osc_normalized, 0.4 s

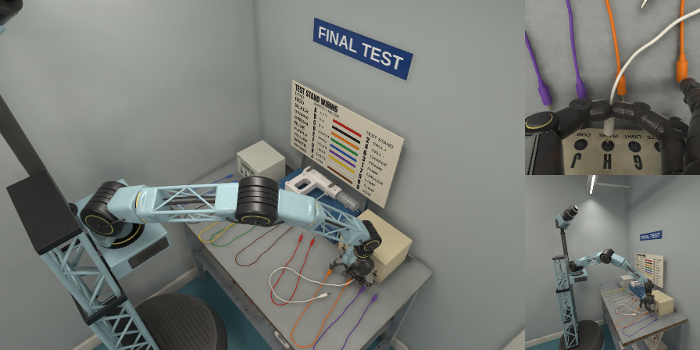R 690 -551 32, 2 1 -100, 1 100 1, 0, tips 0 -13 158, 30 95 176, 0 7 160, -30 94 176. Camera -34 -910 1326, 45 56 -69, 76 -65 -4

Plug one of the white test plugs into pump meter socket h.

[0.018, 0.001, -0.011, 0.000, 0.000, 0.000, 1.00, 0.000, -0.009, 0.009, 0.000, 0.000, 0.000, 0.000, 0.021, 0.018, 0.000, -0.005, 0.007]
